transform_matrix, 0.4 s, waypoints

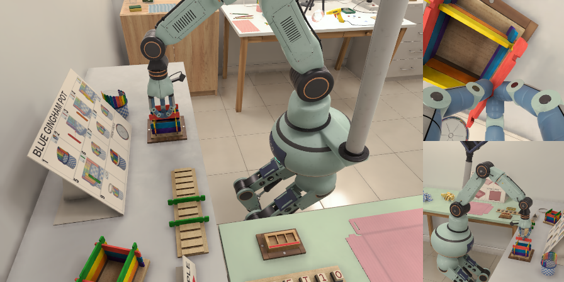R 459 -93 108, 0 0 -100, 7 100 0, 0, tips 0 -9 146, 5 5 145, -5 5 145. Base. Camera 481 720 674, -18 -73 -66, -97 23 1
matrix: -0.998 0.070 -0.002 0.459 0.070 0.998 0.000 -0.093 0.002 0.000 -1.000 0.108; gripper: 0.000; thumb: 0.000 -0.009 0.146; index: 0.005 0.005 0.145; middle: -0.005 0.005 0.145
base: 0.000 0.000 0.000

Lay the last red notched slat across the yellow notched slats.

matrix: -0.998 0.070 -0.001 0.459 0.070 0.998 -0.001 -0.094 0.001 -0.001 -1.000 0.088; gripper: 0.034; thumb: 0.000 0.018 0.127; index: -0.025 -0.014 0.116; middle: 0.024 -0.014 0.116
